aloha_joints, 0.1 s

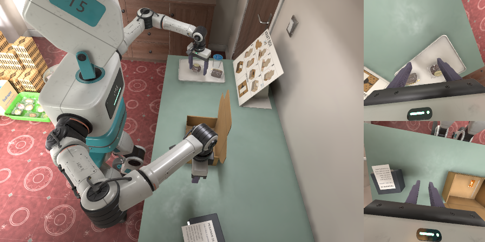R joints 118 44 -110 94 -71 89 -135, 482 -240 163, 0 0 -100, -3 100 0, 30. L joints 111 69 -113 90 -92 86 -99, 477 485 86, 7 15 -99, -88 48 1, 87. Torso joints 331. Base. Camera 418 -590 927, -1 62 -78, 100 8 5
[1.941, 1.213, -1.973, 1.573, -1.609, 1.503, -1.727, 0.68, 2.061, 0.772, -1.921, 1.647, -1.231, 1.551, -2.362, 0.23, 0.331, 0.000, 0.000, 0.000]

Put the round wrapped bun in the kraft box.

[1.917, 1.250, -1.967, 1.453, -1.649, 1.495, -1.743, 0.72, 2.061, 0.772, -1.921, 1.647, -1.231, 1.552, -2.362, 0.23, 0.331, 0.000, 0.000, 0.000]
